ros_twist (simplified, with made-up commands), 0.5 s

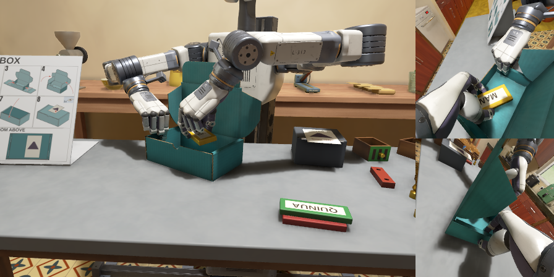R 574 -29 46, 3 10 -99, 29 95 11, 0, tips 16 35 124, 17 54 126, 7 45 63, -10 43 56, -22 41 51. L 581 98 92, -36 -17 -92, -77 61 19, 27, tips 15 -17 125, 15 -72 125, 6 -45 62, -10 -43 56, -22 -42 51. Base. Camera 1151 444 287, -83 -46 -31, -49 87 1

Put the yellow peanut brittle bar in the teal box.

right_twist: {linear: {x: 0.000, y: 0.000, z: 0.000}, angular: {x: 0.00, y: 0.00, z: 0.00}}
right_gripper: {position: 0.000}
right_thumb: {thumb_x: 0.000, thumb_y: 0.000, thumb_z: 0.000}
right_index: {index_x: 0.000, index_y: 0.000, index_z: 0.000}
right_middle: {middle_x: 0.000, middle_y: 0.000, middle_z: 0.000}
right_ring: {ring_x: 0.000, ring_y: 0.000, ring_z: 0.000}
right_little: {little_x: 0.000, little_y: 0.000, little_z: 0.000}
left_twist: {linear: {x: -0.011, y: -0.004, z: -0.124}, angular: {x: 0.00, y: 0.00, z: 0.00}}
left_gripper: {position: 0.012}
left_thumb: {thumb_x: 0.000, thumb_y: 0.000, thumb_z: 0.000}
left_index: {index_x: 0.000, index_y: 0.000, index_z: 0.000}
left_middle: {middle_x: 0.000, middle_y: 0.000, middle_z: 0.000}
left_ring: {ring_x: 0.000, ring_y: 0.000, ring_z: 0.000}
left_little: {little_x: 0.000, little_y: 0.000, little_z: 0.000}
cmd_vel: {linear: {x: 0.000, y: 0.000}, angular: {z: 0.000}}
